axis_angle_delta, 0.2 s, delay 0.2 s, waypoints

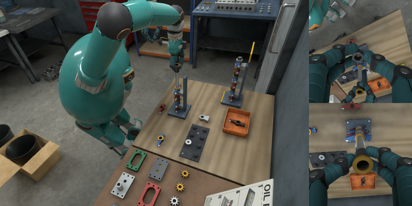R 410 -72 282, 2 3 -100, 35 94 3, 13, tips 0 -15 145, 12 15 146, -12 15 146. L 295 57 371, -2 0 -100, 76 65 -1, 7, tips 0 12 145, 12 -12 146, -12 -14 147. Base. Camera 431 -844 780, -14 72 -68, 99 9 -10

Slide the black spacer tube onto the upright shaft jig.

right position: -0.1 0.0 -0.7; gripper: 0.0; thumb: 0.0 1.5 -0.6; index: 0.0 -1.1 -0.4; middle: 0.0 -1.2 -0.4
left position: -0.1 0.0 0.0; rotation: 0.01 -0.29 -0.96 0.2; gripper: 0.0; thumb: 0.0 -0.5 -0.2; index: 0.0 0.3 -0.1; middle: 0.0 0.4 -0.1
base: 0.0 0.0 0.0
